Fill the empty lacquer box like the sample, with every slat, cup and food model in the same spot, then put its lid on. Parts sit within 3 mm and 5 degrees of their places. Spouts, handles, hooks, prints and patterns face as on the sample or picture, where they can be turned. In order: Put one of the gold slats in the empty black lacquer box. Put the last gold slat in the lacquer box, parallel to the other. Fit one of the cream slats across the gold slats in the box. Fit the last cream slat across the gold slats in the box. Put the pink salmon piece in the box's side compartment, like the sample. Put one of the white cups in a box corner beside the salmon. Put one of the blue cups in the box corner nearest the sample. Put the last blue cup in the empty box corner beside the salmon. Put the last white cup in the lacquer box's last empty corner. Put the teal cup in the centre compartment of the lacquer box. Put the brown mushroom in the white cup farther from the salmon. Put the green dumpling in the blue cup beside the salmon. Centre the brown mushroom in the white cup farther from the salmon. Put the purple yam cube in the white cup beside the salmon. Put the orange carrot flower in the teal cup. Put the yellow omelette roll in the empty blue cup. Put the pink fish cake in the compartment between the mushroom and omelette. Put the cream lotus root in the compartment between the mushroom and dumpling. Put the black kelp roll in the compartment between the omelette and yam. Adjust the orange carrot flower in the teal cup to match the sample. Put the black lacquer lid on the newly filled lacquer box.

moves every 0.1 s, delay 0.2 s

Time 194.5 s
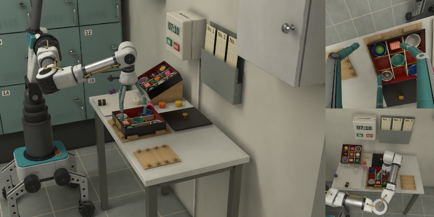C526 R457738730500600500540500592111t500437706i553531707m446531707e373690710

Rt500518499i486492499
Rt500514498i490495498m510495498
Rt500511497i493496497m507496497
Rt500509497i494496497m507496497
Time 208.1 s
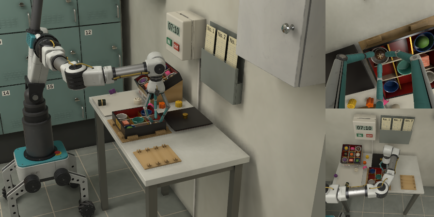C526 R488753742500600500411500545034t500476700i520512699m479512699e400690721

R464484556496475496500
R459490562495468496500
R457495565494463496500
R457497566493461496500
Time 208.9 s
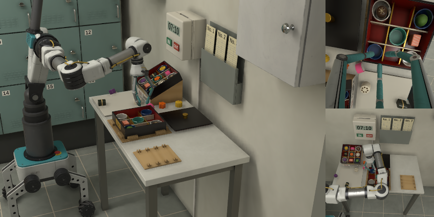C526 R469745773510599492401509491034t500476700i520512699m479512699e398689719

R457498566489461499500e538498524
R457499566488461499500
R458499566487461500500
R457499566487462500500
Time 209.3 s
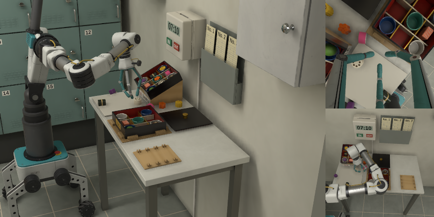C526 R454745797518597486418507444034t500476700i520512699m479512699e411689728

R457499566486462501500e559488564
R457499566486462502500e556474575
R457498566484462502500e553459586
R457498566484463502500e544448597
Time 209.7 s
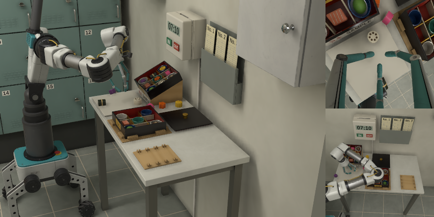C526 R442745818525595481448496414034t500476700i520512699m479512699e431685748

R457499565483464502500e534442604
R458500564483466503500e519439610
R461503561486472503500e505443605
R466508555489480502500e498458593
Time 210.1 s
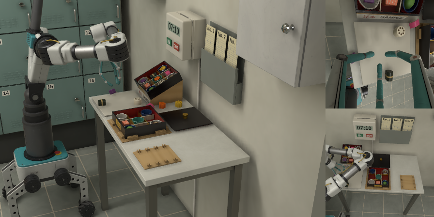C526 R429744839532591476487479403034t500476700i520512699m479512699e444667782

R477512538494488501500
R488515521
R496511508500497501500
hold
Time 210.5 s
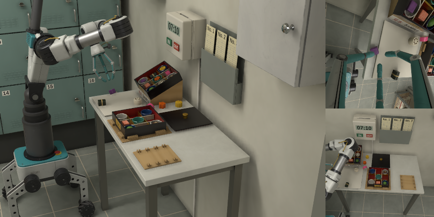C526 R420747855537589472509467406034t500476700i520512699m479512699e444657808

hold
R499500500500500500500
hold
hold
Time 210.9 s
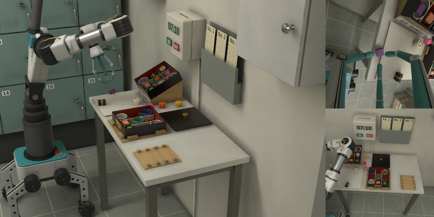C526 R420749856536589473511467406034t500476700i520512699m479512699e444658808

R501505499500501500500t500498500i502501500m499501500
R504512498499501501500
R507520495499502501500
R509524493
R508522493
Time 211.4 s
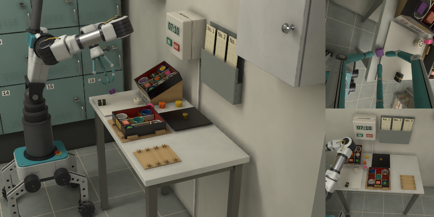C526 R421752855536589472510467406037t500475700i522513699m479512699e445661807

R506517495
R503509498500500500500
hold
hold
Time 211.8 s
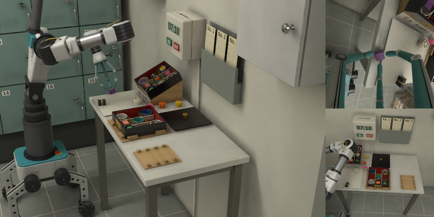C526 R423758853535589471509466406037t500474700i522513699m478513699e446664806

hold
hold
Rt500505500i496498500m504498500
hold
Rt500505500i496498500m504498500
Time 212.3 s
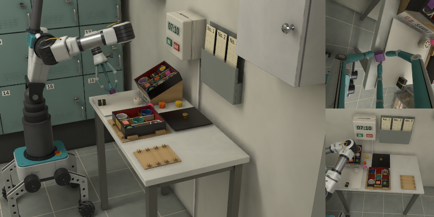C526 R424759853535589471509466406035t500476700i521512699m479512699e447665805

Rt500505500i496498500m504498500
Rt500505500i496498500m504498500
Rt500505500i496498500m504498500
Rt500501500i497498500m499500500
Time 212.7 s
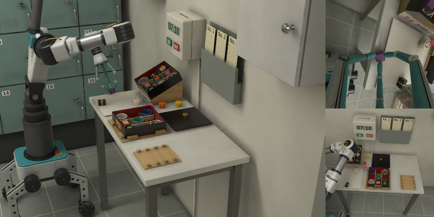C526 R424759853535589471509466406024t500482700i516510699m484510699e447665805

Ri496497500
hold
Rt500504499i498498499m503498499
Rt500508498i493495497m508495498
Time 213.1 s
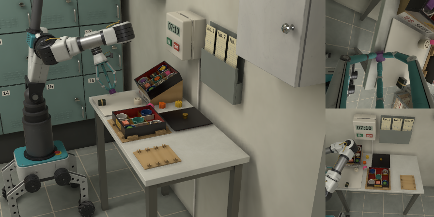C526 R424759853535589471509466406021t500483700i514508700m484509699e447665805

Rt500512496i488492495m513492496
Rt500511496i487492495m511493496
hold
Rm503499499
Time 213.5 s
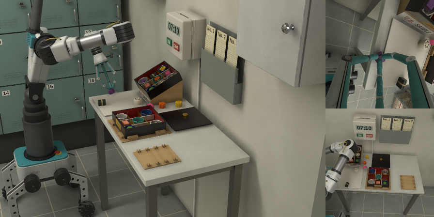C526 R424759853535589471509466406001t500492697i506506697m496502696e447665806

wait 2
R498499500
R497497501
R495492503
R493487505i495495498
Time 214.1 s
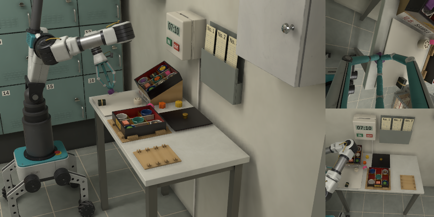C526 R424759853535589471509466406001t500493697i506505697m496502696e447665805

R491480507t500502500i497497499m502500500
R490476508t500495503i504502503m495503504
R490476508t500498503i501501503m498502504
R492479506t500501502i500500502m500500502e496488502
